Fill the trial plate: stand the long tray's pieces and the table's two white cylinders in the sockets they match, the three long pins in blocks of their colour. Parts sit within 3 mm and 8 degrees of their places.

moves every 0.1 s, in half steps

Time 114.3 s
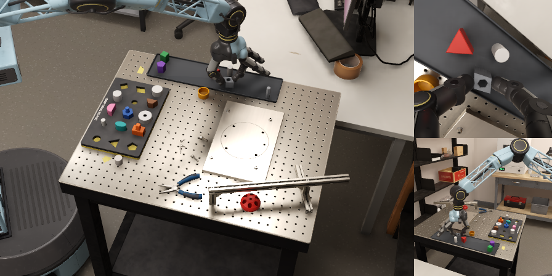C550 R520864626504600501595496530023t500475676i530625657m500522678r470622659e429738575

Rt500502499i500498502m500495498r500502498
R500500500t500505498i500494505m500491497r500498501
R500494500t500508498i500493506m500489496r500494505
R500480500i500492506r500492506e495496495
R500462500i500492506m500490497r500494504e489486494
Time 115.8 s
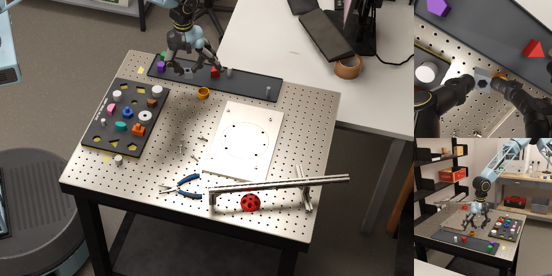C550 R483851622505600501597495523020t500477676i530596675m500520678r470603673e405710569

R387500485500508502500e437446501
R387498485500506502500r500498501e438446505
R387500485500506502500e436450507
R395508487500506502500e447460511
R412520490500506502500e466474511
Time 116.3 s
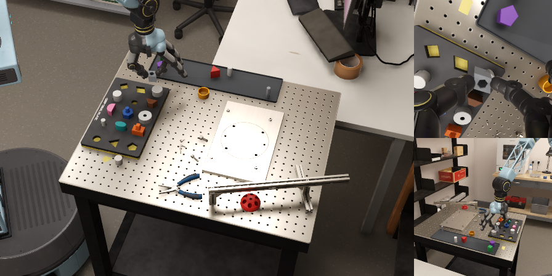C550 R455851618506600500598494517020t500477676i530595677m500520678r470600674e389696572

R441530492e494492509
R473536496e515508505
R494534499e525516501
R502526502e523516501
R502514500e515508501
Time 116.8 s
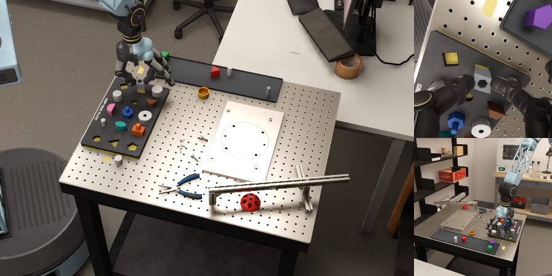C550 R447859617505600501599495515020t500477676i530595677m500520678r470600674e391697573

Re506502501
R500502500
hold
hold
R500504500498500498500
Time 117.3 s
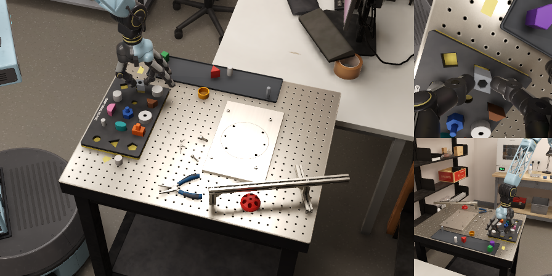C550 R448860617505600500599495516020t500477676i530595677m500520678r470600674e392697573

R498510498
R498514500
R500514498
R500514500
R500512502
